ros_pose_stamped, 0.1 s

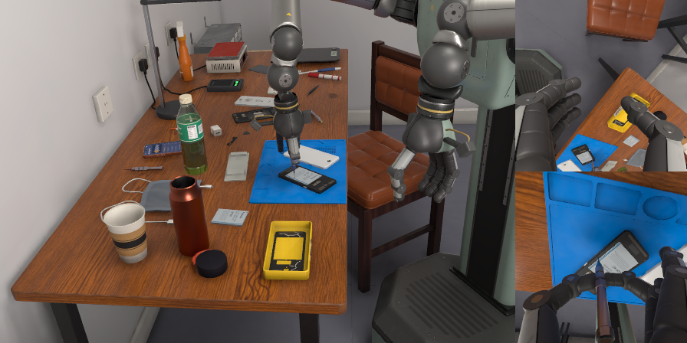R 490 -165 74, -6 2 -100, -32 -95 0, 5, tips 0 -13 129, 23 81 144, 0 10 131, -23 81 144. L 472 292 216, 18 0 -98, 98 -2 18, 52, tips 0 36 145, 23 -34 146, 0 -34 146, -23 -34 146. Base. Camera 1056 971 770, -33 -80 -49, -90 42 -8
right_pose: {position: {x: 0.4895, y: -0.1648, z: 0.0736}, orientation: {x: -0.987, y: 0.160, z: 0.032, w: 0.005}}
right_gripper: {position: 0.0050}
right_thumb: {thumb_x: 0.0000, thumb_y: -0.0130, thumb_z: 0.1290}
right_index: {index_x: 0.0230, index_y: 0.0806, index_z: 0.1445}
right_middle: {middle_x: 0.0000, middle_y: 0.0097, middle_z: 0.1307}
right_ring: {ring_x: -0.0230, ring_y: 0.0810, ring_z: 0.1443}
left_pose: {position: {x: 0.4722, y: 0.2916, z: 0.2162}, orientation: {x: 0.709, y: 0.699, z: 0.067, w: 0.063}}
left_gripper: {position: 0.0525}
left_thumb: {thumb_x: 0.0000, thumb_y: 0.0359, thumb_z: 0.1452}
left_index: {index_x: 0.0230, index_y: -0.0342, index_z: 0.1464}
left_middle: {middle_x: 0.0000, middle_y: -0.0343, middle_z: 0.1465}
left_ring: {ring_x: -0.0230, ring_y: -0.0345, ring_z: 0.1462}
base: {forward: 0.0000, left: 0.0000, turn_left: 0.000}

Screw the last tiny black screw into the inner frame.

right_pose: {position: {x: 0.4873, y: -0.1568, z: 0.0742}, orientation: {x: -0.917, y: 0.396, z: 0.030, w: 0.013}}
right_gripper: {position: 0.0000}
right_thumb: {thumb_x: 0.0000, thumb_y: 0.0082, thumb_z: 0.1123}
right_index: {index_x: 0.0230, index_y: 0.0815, index_z: 0.1439}
right_middle: {middle_x: 0.0000, middle_y: -0.0231, middle_z: 0.0983}
right_ring: {ring_x: -0.0230, ring_y: 0.0815, ring_z: 0.1439}
left_pose: {position: {x: 0.4722, y: 0.2916, z: 0.2160}, orientation: {x: 0.709, y: 0.699, z: 0.067, w: 0.063}}
left_gripper: {position: 0.0523}
left_thumb: {thumb_x: 0.0000, thumb_y: 0.0360, thumb_z: 0.1451}
left_index: {index_x: 0.0230, index_y: -0.0343, index_z: 0.1463}
left_middle: {middle_x: 0.0000, middle_y: -0.0340, middle_z: 0.1466}
left_ring: {ring_x: -0.0230, ring_y: -0.0343, ring_z: 0.1467}
base: {forward: 0.0001, left: 0.0000, turn_left: 0.000}
